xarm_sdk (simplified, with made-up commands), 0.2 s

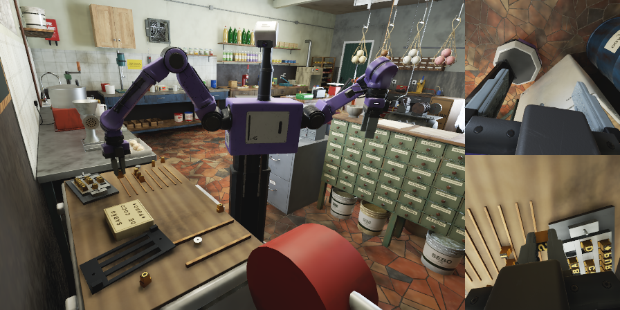R 177 -637 124, 0 2 -100, 48 -88 -1, 17. L 400 290 338, 1 0 -100, 87 -50 1, 94. Base. Camera 1166 -363 562, -92 18 -36, 18 98 3
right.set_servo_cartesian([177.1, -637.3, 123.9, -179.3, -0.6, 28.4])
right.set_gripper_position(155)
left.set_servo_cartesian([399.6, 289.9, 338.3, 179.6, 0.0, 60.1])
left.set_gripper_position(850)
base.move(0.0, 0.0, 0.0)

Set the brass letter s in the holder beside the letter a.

right.set_servo_cartesian([131.3, -702.2, 119.8, -180.0, 0.3, 33.4])
right.set_gripper_position(1)
left.set_servo_cartesian([399.9, 290.3, 337.9, 179.6, 0.0, 60.1])
